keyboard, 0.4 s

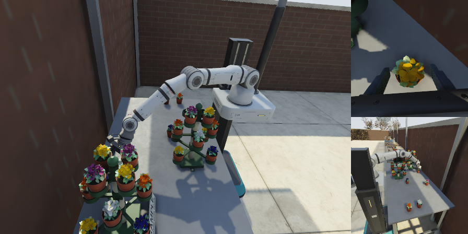R -242 714 614, -28 87 -41, -82 0 57, 78. Base. Camera 1506, 4 55 83, 100 -7 0

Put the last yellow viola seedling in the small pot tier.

> a1 f8 s2 x27
